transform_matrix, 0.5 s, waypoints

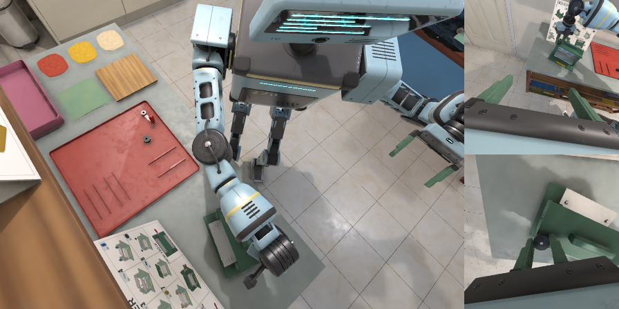R 635 -9 144, 0 0 -100, -42 -91 0, 31. L 367 368 352, 58 -52 -62, -67 -75 1, 110. Base. Camera 664 -170 947, -41 4 -91, -10 99 9
right matrix: 0.907 -0.420 -0.001 0.635 -0.420 -0.907 0.004 -0.009 -0.003 -0.003 -1.000 0.144; gripper: 0.031
left matrix: 0.470 -0.665 0.580 0.367 -0.409 -0.747 -0.525 0.368 0.782 0.010 -0.623 0.352; gripper: 0.110
base: 0.000 0.000 0.000

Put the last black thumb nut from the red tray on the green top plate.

right matrix: 0.904 -0.427 -0.001 0.636 -0.427 -0.904 0.004 -0.010 -0.003 -0.003 -1.000 0.157; gripper: 0.046
left matrix: 0.470 -0.665 0.580 0.367 -0.409 -0.746 -0.525 0.368 0.782 0.010 -0.623 0.352
